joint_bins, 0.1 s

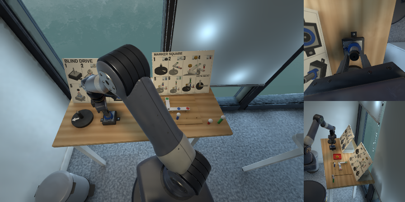R joints -36 46 77 0 56 -58, 473 297 100, 1 1 -100, -100 -6 -1, 34. Torso joints 461. Head -14 52. Camera 14 136 719, 60 -15 -79, -24 -97 0

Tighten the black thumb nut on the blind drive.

128 127 129 128 127 86 79 128 128 128
